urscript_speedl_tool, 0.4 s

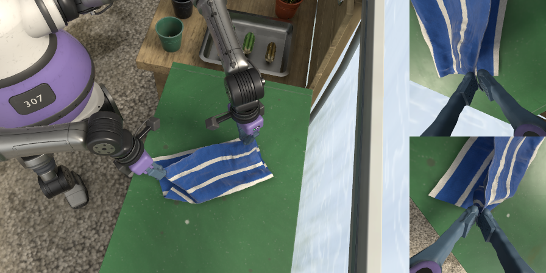R -108 804 298, 40 92 -4, 57 -28 -77, 1. L 117 806 395, 14 99 -7, -51 13 85, 1. Camera 1886, 1 90 44, 100 -1 0

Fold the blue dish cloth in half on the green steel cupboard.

speedl(in_tool([0.035, 0.102, -0.120, -0.55, 0.00, 0.30]), a=5) # right
rq_move(255) # right
speedl(in_tool([-0.022, -0.099, -0.138, 0.55, 0.05, 0.27]), a=5) # left
rq_move(255) # left
